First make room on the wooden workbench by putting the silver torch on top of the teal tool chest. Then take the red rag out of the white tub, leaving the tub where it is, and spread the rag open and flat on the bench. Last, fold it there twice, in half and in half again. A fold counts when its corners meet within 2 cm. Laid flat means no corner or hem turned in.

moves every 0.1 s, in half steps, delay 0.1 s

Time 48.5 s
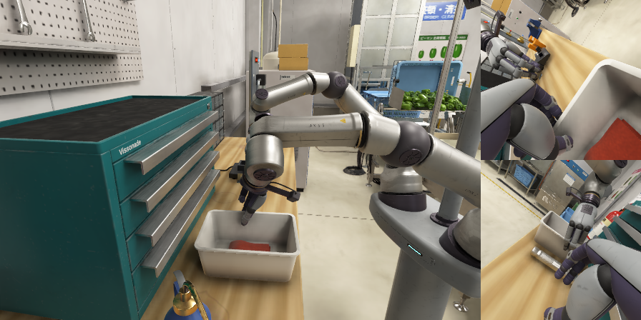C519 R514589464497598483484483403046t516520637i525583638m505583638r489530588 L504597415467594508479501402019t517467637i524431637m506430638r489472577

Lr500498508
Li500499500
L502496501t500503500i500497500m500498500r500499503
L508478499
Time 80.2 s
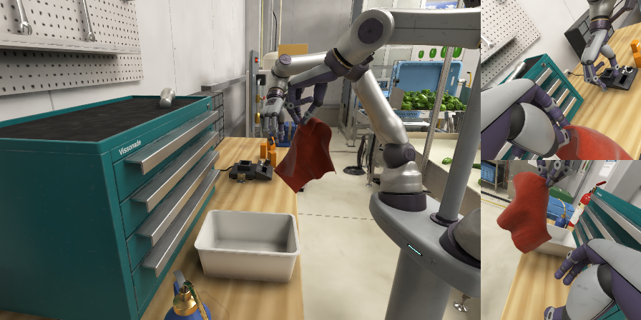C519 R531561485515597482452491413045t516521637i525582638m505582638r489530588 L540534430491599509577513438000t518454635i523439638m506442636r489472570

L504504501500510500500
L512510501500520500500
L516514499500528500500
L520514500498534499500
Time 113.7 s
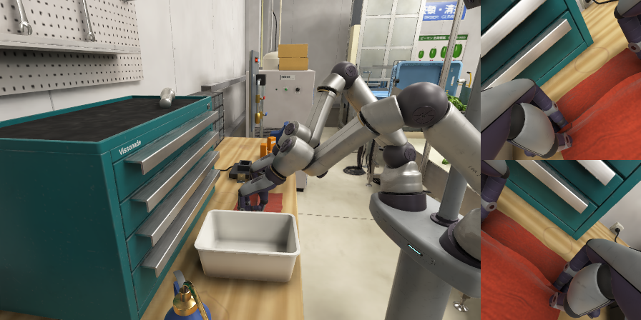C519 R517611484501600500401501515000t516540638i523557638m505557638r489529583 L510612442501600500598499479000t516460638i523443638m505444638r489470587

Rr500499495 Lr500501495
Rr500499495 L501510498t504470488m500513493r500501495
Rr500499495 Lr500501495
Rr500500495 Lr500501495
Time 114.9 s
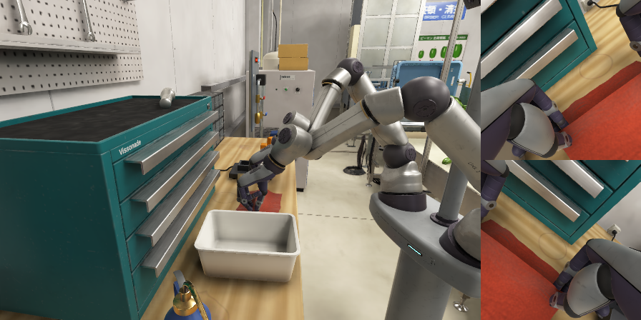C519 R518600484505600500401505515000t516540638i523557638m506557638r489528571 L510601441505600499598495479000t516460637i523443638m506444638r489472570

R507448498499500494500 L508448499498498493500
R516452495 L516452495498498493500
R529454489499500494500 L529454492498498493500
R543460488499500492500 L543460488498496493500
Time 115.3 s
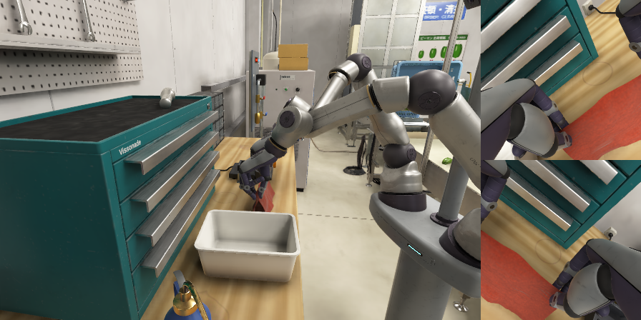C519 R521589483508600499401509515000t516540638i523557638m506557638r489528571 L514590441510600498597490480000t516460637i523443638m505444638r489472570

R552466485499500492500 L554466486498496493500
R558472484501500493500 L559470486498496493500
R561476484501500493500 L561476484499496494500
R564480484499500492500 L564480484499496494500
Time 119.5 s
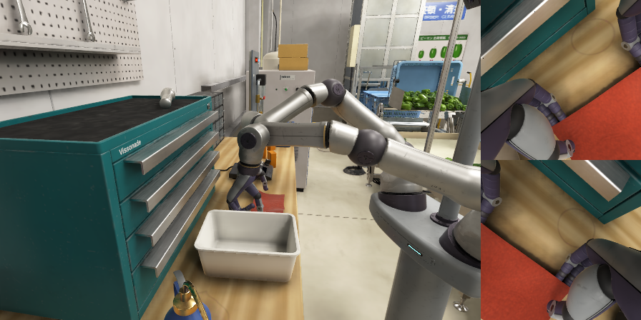C519 R516609481557582492419557512026t516530636i524572638m506573638r489531588 L510610439548587492586451487025t517469637i524428637m505427637r489469588

R490460500502498517500 L492456501504500518500
R491456498501490518500 L496448499504502521500i500501500
R491460495498482519500t500495500i501505500m500505500 L509446495504506518500
R496466492495474516500t500489500i501511500m500511500 L535444484503512515500
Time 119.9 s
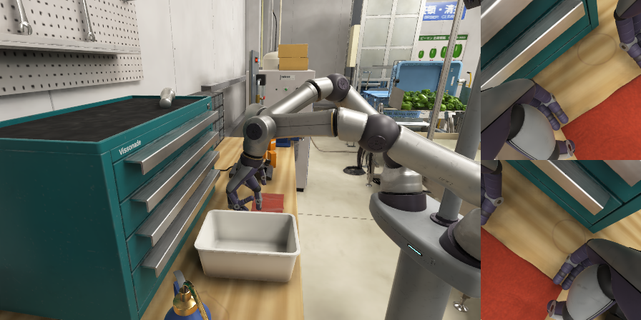C519 R514601481546589495412546508026t516530636i524573638m505573638r489531588 L508601439537593493592463485025t517469637i524427638m506428638r489469588

R499476489495468514500t500485500i501515500m500515500 L559442473504518511500
R501482488493466512500 L574440464505522509500
R501484488491468511500 L576448455510522510500t500503500i500498500m500497500
R504484488493468509500 L575454442515524509500
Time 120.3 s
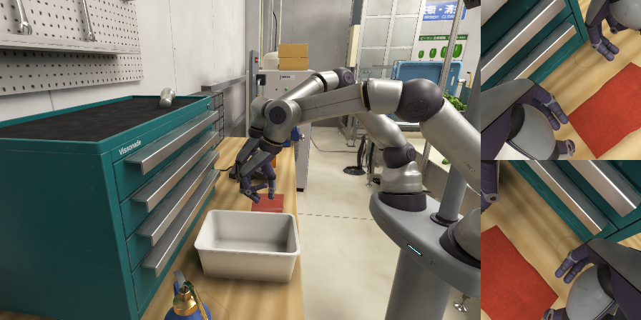C519 R513596479537593501408537485056t516516636i526588638m506588638r489531588 L521588432527596493591472471025t517469637i524428638m506428638r489469588

R504486488494466508500 L568466432519524508500t500502500
R504488488493466509500 L559476424523524506500
R503490490493468509500 L550484420525524504500
R503492490494466508500 L547490417525522504500
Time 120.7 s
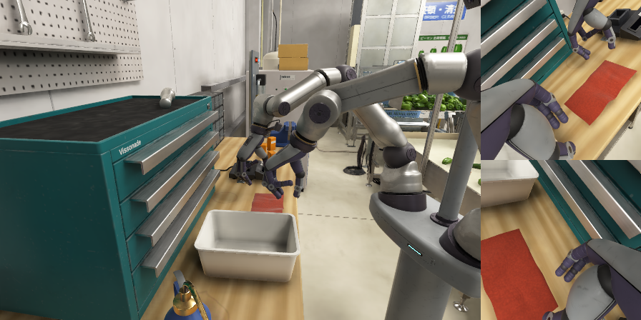C519 R514593476530595504413529460058t516514636i526588638m506589638r489531588 L535581418520598504586485451030t517472637i525426638m505425638r489469588

R501492488494466508500 L548498416525524507500
R504494488493466509500 L550508413523526510500
R504494488493466509500 L552516411519526515500
R503496490494468508500 L552524414514526518500
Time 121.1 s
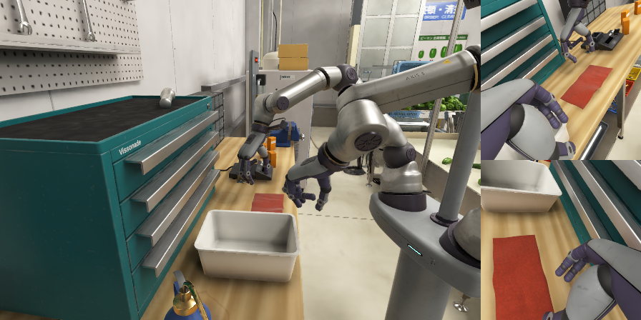C519 R514591474522597506425521437058t516514636i526588638m506589638r489531588 L545581400514597518576501435030t517472637i525426638m506425638r489469588

R503498490494466508500 L552532414508526522500
R503498490493466509500 L551538418504524524500
R503500490493466509500 L547542423502522524500
R505502491494466508500 L545542426500522526500
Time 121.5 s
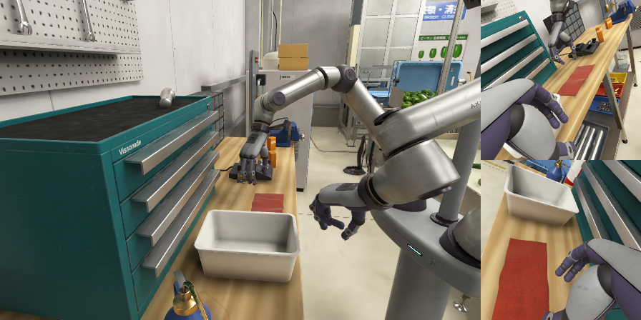C519 R515591471513599506442512419058t516514636i526588638m506589638r489531588 L556588382500597523562518424030t517472637i525426638m506425638r489469588

R503502490494466508500 L540538435499520524500
R503502490494466508500 L530528452498514519500
R505502491494468508500 L519518469500508510500
R505502491494468508500 L508510486500504503500
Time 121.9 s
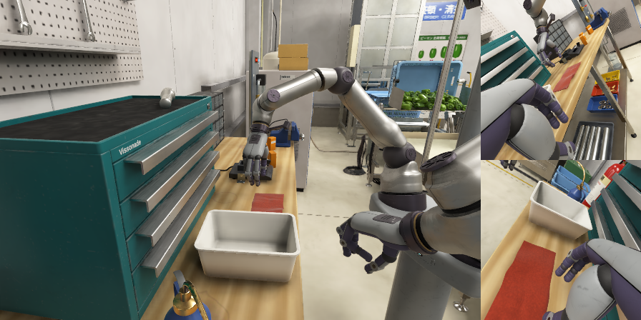C519 R515591469506600504465505407058t516514636i526588638m505589638r489531588 L563595370487596524548527417030t517472637i525426638m506425638r489469588

R503502492494472508500
R502502494494478505500 L500500500
R501500496496486502500
L500500500
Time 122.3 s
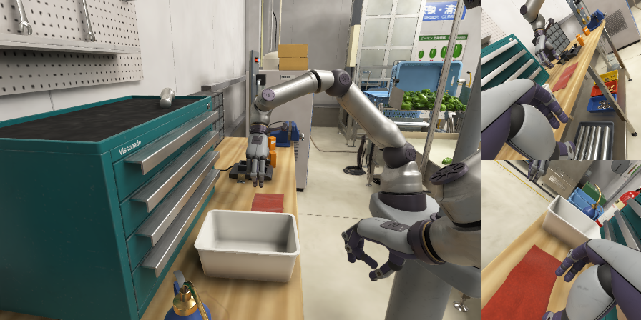C519 R515591467500600500483500401058t516514636i526588638m506589638r489531588 L564595369487596524547528416030t517472637i525426638m505425638r489469588

hold
R500500500500500500500
hold
R499510494
R495532481500504500500
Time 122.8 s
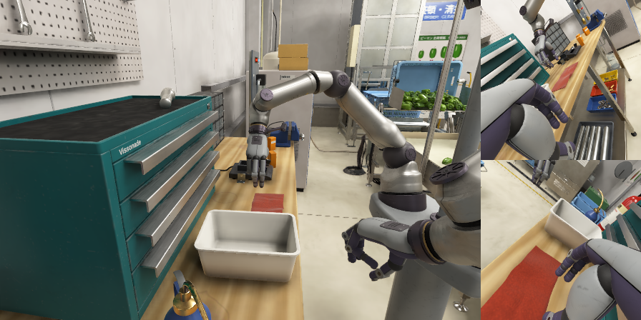C519 R515592467500600499484499401058t516514636i526588638m505589638r489531588 L564595369487596524547528416030t517472637i525426638m506425638r489469588

R494548472503506500500
R494550475
R495546481500504500500
R496538489
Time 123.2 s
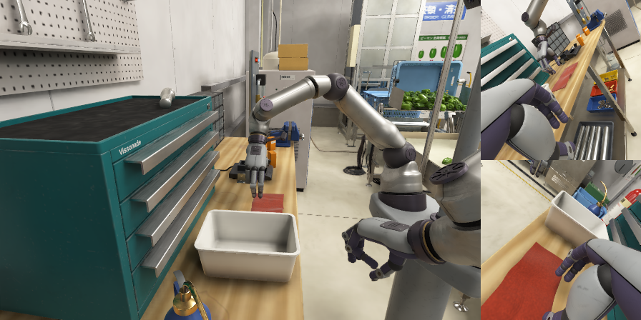C519 R514601462501600501482501402058t516514636i526588638m506589638r489531588 L564595369487596524547528416030t517472637i525426638m505425638r489469588

R498534496
R500532500
R500526500
R500512500
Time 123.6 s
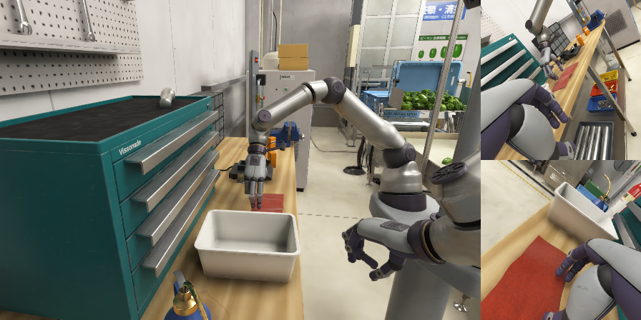C519 R514609461501600500480500402058t516514636i526588638m505589638r489531588 L564595369487596524547528416030t517472637i525426638m505425638r489469588

hold
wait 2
R500502500
R500506500
R500510500
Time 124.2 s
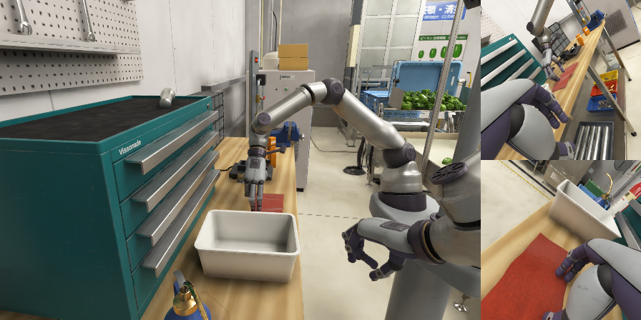C519 R514610461500600500480500402058t516514636i526588638m506589638r489531588 L564595369487596524547528416030t517472637i525426638m505425638r489469588

R500510500
R500510500
R500512500
Rt500500501
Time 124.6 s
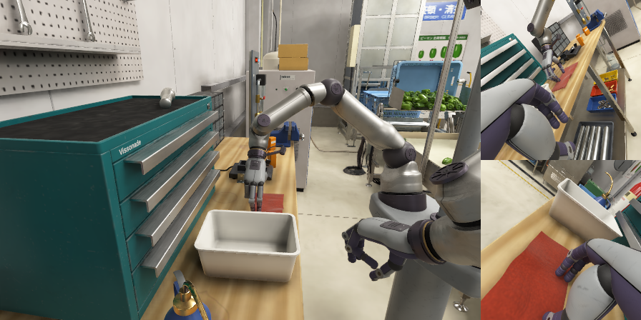C519 R514611461500600500480500402058t517514636i526588638m506589638r489531588 L564595369487596524547528416030t517472637i525426638m506425638r489469588

hold
Ri500501500
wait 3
R503510500501500498500
Rm500500501
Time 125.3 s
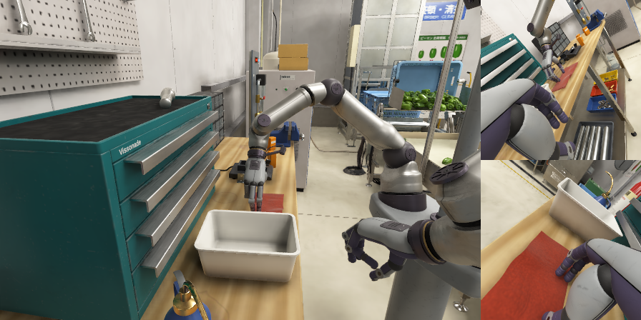C519 R514611461500600501480501402058t517514637i526588638m506589638r489531588 L564595369487596524547528416030t517472637i525426638m506425638r489469588

hold
R502510501
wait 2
Rt500505499i500495500m500495500
hold
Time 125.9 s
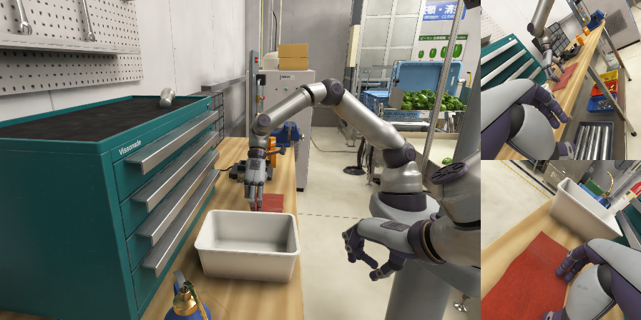C519 R514611461500600501480501402057t516515637i526588638m505588638r489531588 L564595369487596524547528416030t517472637i525426638m506425638r489469588

Rt500505500i500495500m500495500
Rt500504500i500495500m500495500
R502510501t500504500i500495500m500495500
Rt500504500i500495500m500495500
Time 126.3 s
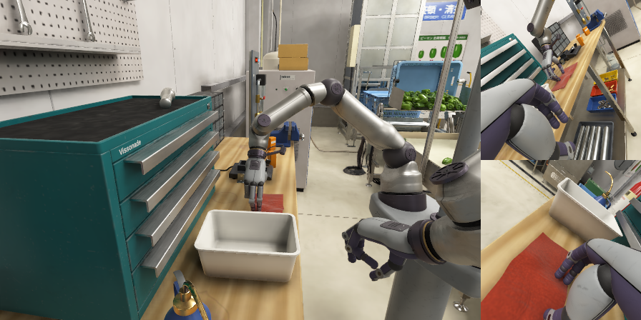C519 R514611461500600500480501402047t516519637i525583638m506582638r489531588 L564595369487596524547528416030t517472637i525426638m506425638r489469588

Rt500504500i500495500m500495500
Rt500504500i500495500m500495500
Rt500505500i500495500m500495500
Rt500505500i500495500m500495500
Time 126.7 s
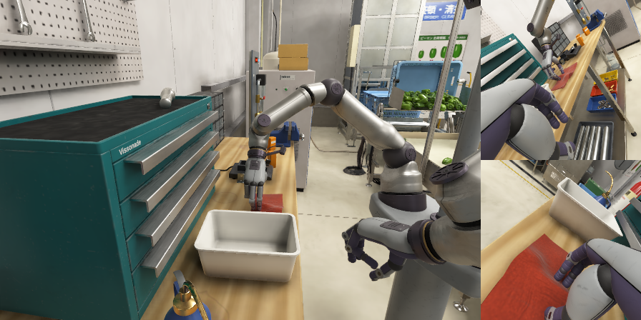C519 R514611461501600501480501402037t516522637i525577638m506575638r489531588 L564595369487596524547528416030t517472637i525426638m505425638r489469588

Rt500505500i500495500m500496500
Rt500505500i500495500m500496500
Rt500505500i500495500m500496500
Rt500506500i500495500m500496500
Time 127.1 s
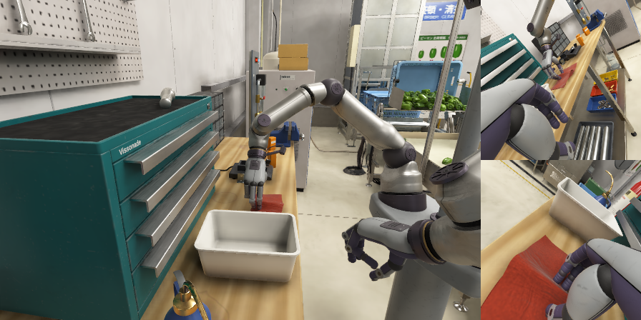C519 R514611461501600501480501402029t516525637i524572638m506570637r489531588 L564595369487596524547528416030t517472637i525426638m506425638r489469588

Rt501506500i500495500m500496500
R501508498t501507500i500495500m500496500
Rt501507499i500495500m500496500
R502510501t500507499i500495500m500496500
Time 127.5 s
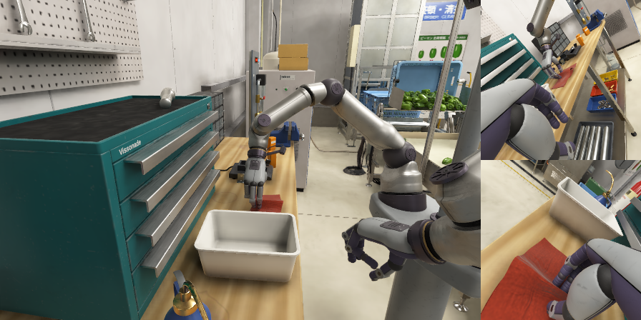C519 R514611461501600501480501402017t516531637i524565638m506564637r489531588 L564595369487596524547528416030t517472637i525426638m506425638r489469588

R502510501t500507499i500495500m500496500
Rt500505500i500496500m500496500
Rt501505500i500495500m500496500
Rt501501500i499495500m500495500
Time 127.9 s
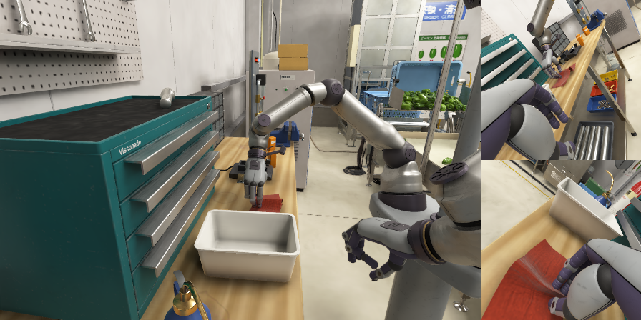C519 R514611461501600501480501402009t516535637i523560638m505560638r489531588 L564595369487596524547528416030t517472637i525426638m506425638r489469588

Ri499494499m500495500
Ri500499499m500495500
R502510501t501505499i500498499m500499499
Rt501514497i499493498m500496498r500499498
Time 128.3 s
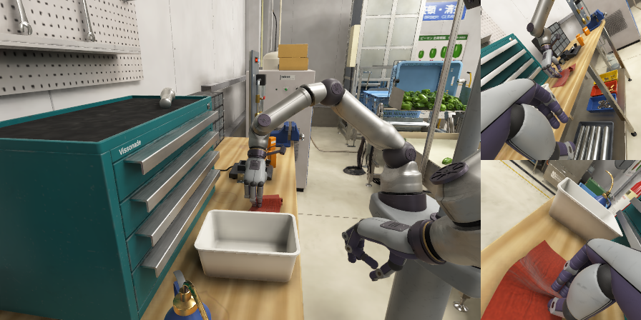C519 R514611461501600501480501402007t516533637i523558638m505556638r489531588 L564595369487596524547528416030t517472637i525426638m505425638r489469588

Rt502523493i499488496m500492495r500498495
Rt503530489i499484494m500488493
Rm500487493r500499495
Rm500488493r500499495
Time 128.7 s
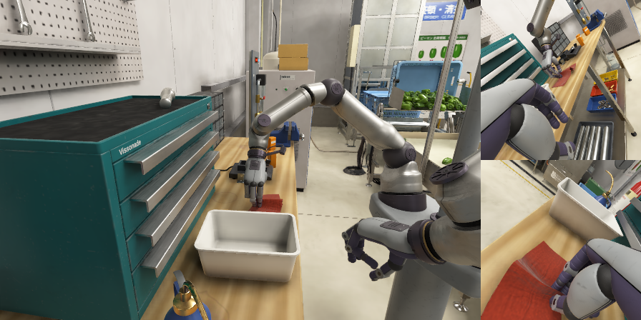C519 R514611461501600501480501402001t515538637i523556638m505555637r489529583 L564595369487596524547528416030t517472637i525426638m506425638r489469588

Ri499485494m500488493r500499495
Rt504527490r500499495
Rm500487493r500499495
Rr500499495
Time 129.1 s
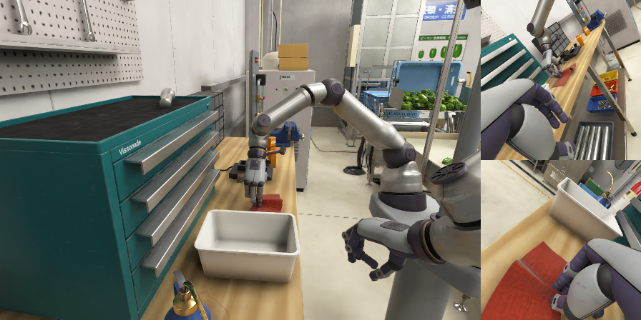C519 R514611461501600501480501402000t515538637i523556638m506555638r489527576 L564595369487596524547528416030t517472637i525426638m506425638r489469588

R502502501503500502500t504528489i499484493r500500495
R503484500506502505500
R501466498509502507500r500501497
R501456498511504509500
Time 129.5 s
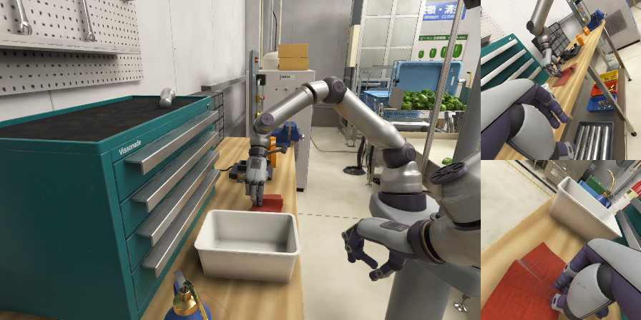C519 R514607461497600505479504402000t515539637i523556638m505555638r489528571 L564595369487596524547528416030t517472637i525426638m506425638r489469588

R504458498513504510500
R505458496514506511500
R509458495516508512500
R514458495519510515500
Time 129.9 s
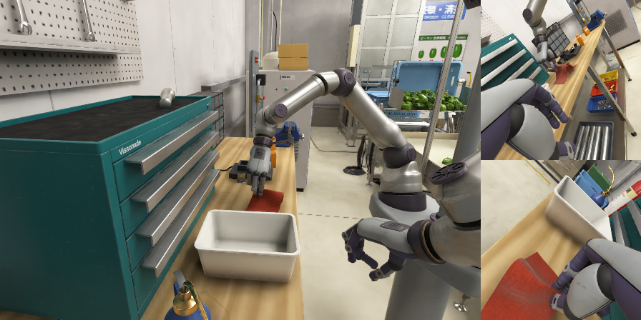C519 R515599461491599514475511404000t515539637i523556638m505555638r489528570 L564595369487596524547528416030t517472637i525426638m505425638r489469588

R518456494522512517500m500487492
R521458493524514521500
R522462492524516521500
R523464490524516521500
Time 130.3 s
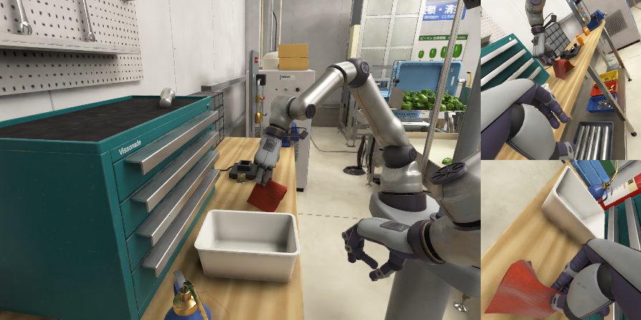C519 R519589460479592534461524411000t515538637i523556638m505555638r489528570 L564595369487596524547528416030t517472637i525426638m506425638r489469588

R523464490524516521500
R522464492524516521500
R522468494524516521500
R524470496524516521500
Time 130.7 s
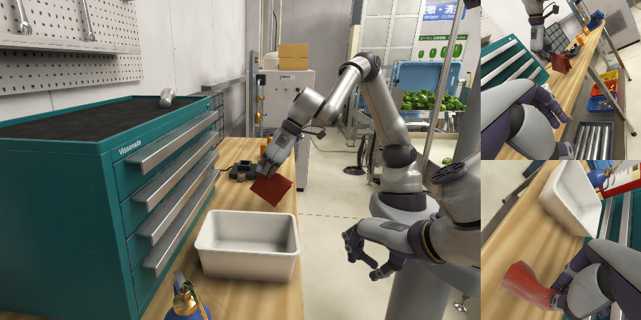C519 R524581459470579553447532422000t515538637i523556638m505555638r489528570 L564595369487596524547528416030t517472637i525426638m505425638r489469588

R528472497524518521500
R531478499524520518500
R535484504522522517500
R541490509523524516500m500487493
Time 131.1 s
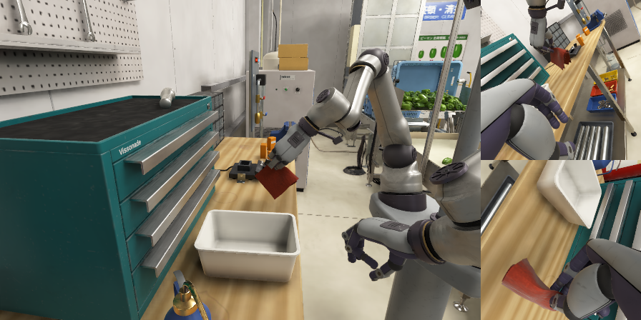C519 R529575460468566568433535434000t515538637i523556638m505555638r489528570 L564595369487596524547528416030t517472637i525426638m505425638r489469588

R547494511522526514500
R547500514520526513500
R549502515520528513500
R550504517520528513500
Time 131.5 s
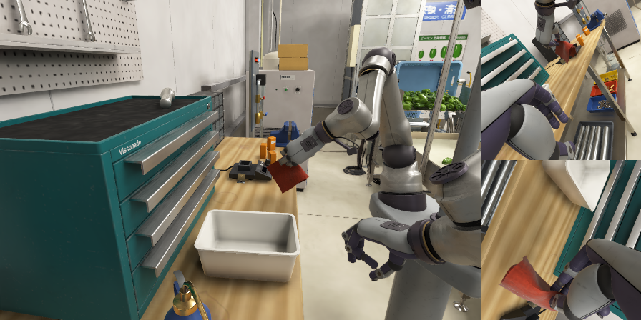C519 R540574463476551583418535454000t515538637i523556638m505554638r489528570 L564595369487596524547528416030t517472637i525426638m505425638r489469588

R550504517520528510500
R549504518520528510500
R550506517520528510500
R548506517519528512500
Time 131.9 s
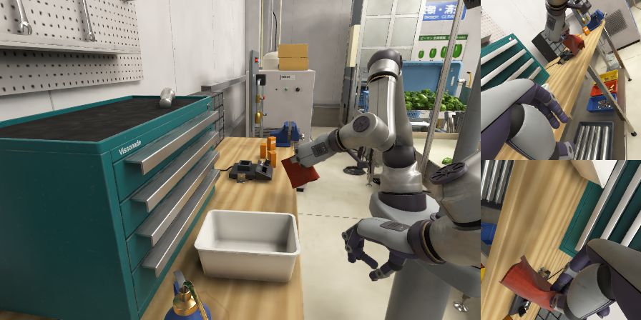C519 R553574468492535593407531480000t515538637i523555638m505554638r489528570 L564595369487596524547528416030t517472637i525426638m506425638r489469588

R542504515517524511500
R531502512514520508500
R519500508509512505500
R509500502
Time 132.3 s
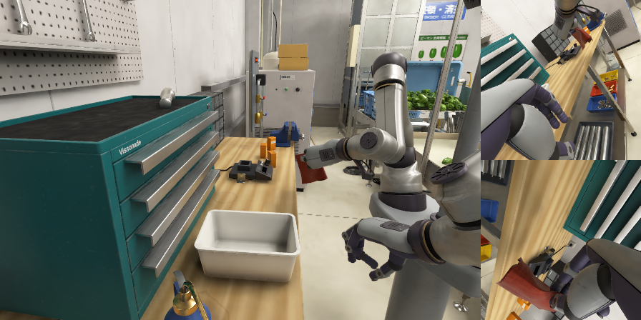C519 R560574471503526597403526496000t515538637i523555638m505554638r489528570 L564595369487596524547528416030t517472637i525426638m506425638r489469588

hold
hold
hold
hold
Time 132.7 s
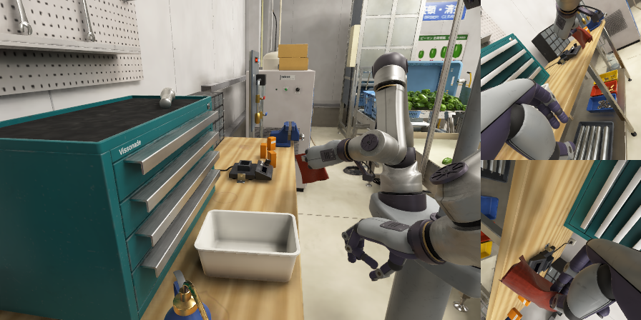C519 R561574471503525597403525497000t515538637i523555638m506554638r489528570 L564595369487596524547528416030t517472637i525426638m505425638r489469588

hold
hold
hold
hold
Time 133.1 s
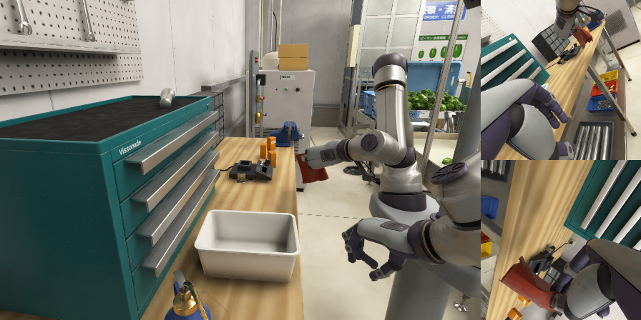C519 R561574471503525597403526497000t515538637i523555638m505554638r489528570 L564595369487596524547528416030t517472637i525426638m506425638r489469588

hold
R499524502500502500500
R499548502
R497560500
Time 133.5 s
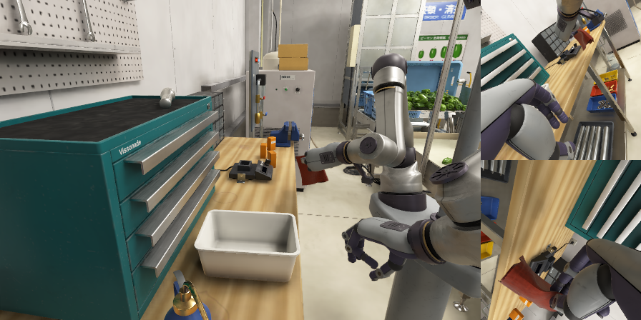C519 R561577471504525597403526498000t515538637i523555638m506554638r489528570 L564595369487596524547528416030t517472637i525426638m506425638r489469588

R498560499
R497560500
R494560501
R483548502498500496500
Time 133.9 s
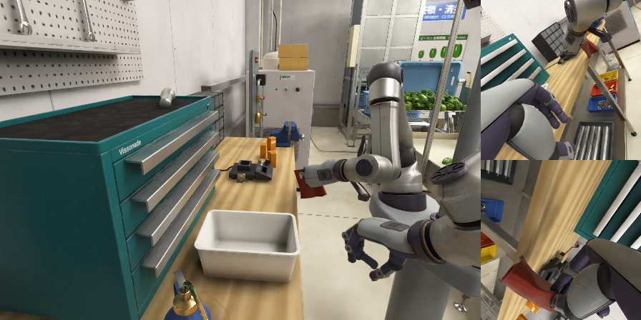C519 R560592471504524597403525498000t515538637i523555638m505554638r489528570 L564595369487596524547528416030t517472637i525426638m505425638r489469588

R474536505499500492500
R464524507500500490500
R459516506500498490500
R458512508499498492500
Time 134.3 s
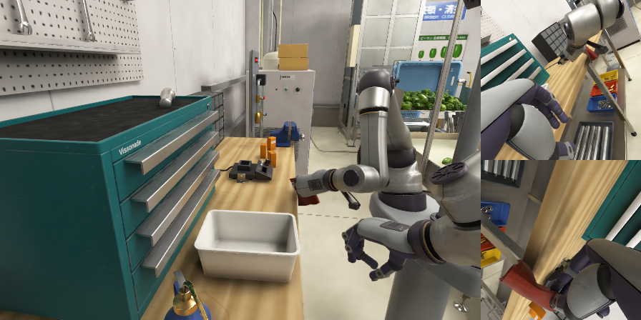C519 R553598472506524597405532498000t515538637i523555638m505554638r489528570 L564595369487596524547528416030t517472637i525426638m506425638r489469588

R458512505499500492500
R458512505500500490500
R457512507500498490500
R453514509500498490500
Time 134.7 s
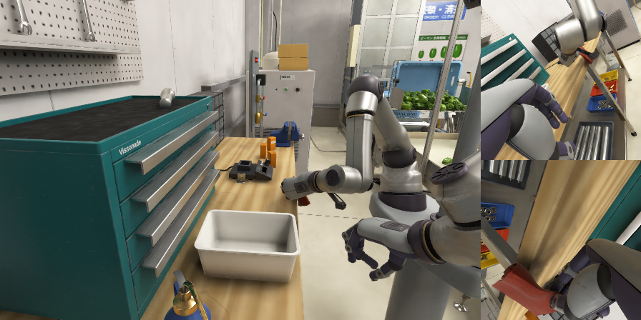C519 R543601474508524597408539498000t515538637i523555638m506554638r489528570 L564595369487596524547528416030t517472637i525426638m505425638r489469588

R451514507500500490500
R450512509500500490500
R450512509500500490500
R451512507501500493500
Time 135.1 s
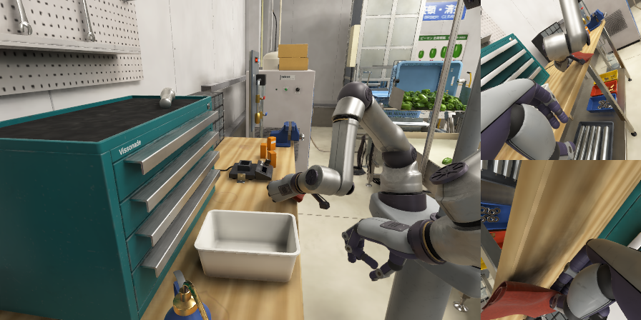C519 R532604476510523597411546498000t515538637i523555638m505554638r489528570 L564595369487596524547528416030t517472637i525426638m505425638r489469588

R452508506499498494500
R454508507501498496500
R455506508
R458506508
